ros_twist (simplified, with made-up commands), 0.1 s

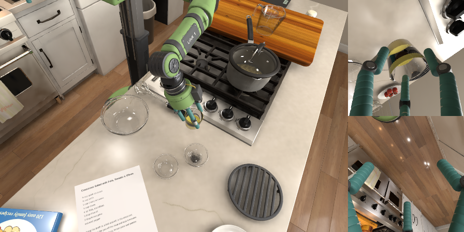R 412 34 1271, 0 0 -100, 0 100 0, 102. L 334 652 1042, -16 42 -89, -97 12 23, 63. Camera 691 776 1589, -49 -27 -83, -55 83 5

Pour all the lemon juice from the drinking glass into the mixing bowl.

right_twist: {linear: {x: 0.000, y: 0.000, z: 0.000}, angular: {x: 0.00, y: 0.00, z: 0.00}}
right_gripper: {position: 0.102}
left_twist: {linear: {x: 0.099, y: -0.209, z: 0.027}, angular: {x: -0.43, y: -0.18, z: 0.20}}
left_gripper: {position: 0.043}
